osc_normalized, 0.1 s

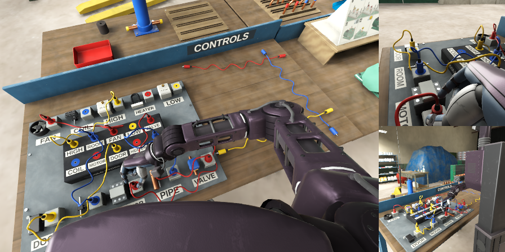R 206 166 81, -58 22 -78, 33 94 1, 16, tips 12 19 104, 13 60 105, 6 36 59, -8 34 55, -18 33 50. Base. Head 0 62. Camera 115 -1 609, 47 0 -88, 0 -100 0

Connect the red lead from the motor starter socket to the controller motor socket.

[0.008, -0.005, 0.008, 0.000, 0.000, 0.000, 0.59, 0.000, 0.000, 0.000, 0.000, 0.000, 0.000, 0.000, 0.000, 0.010, 0.000, 0.000, 0.000, 0.000, 0.000, 0.000, 0.000, 0.000, 0.000, 0.000, 0.000]
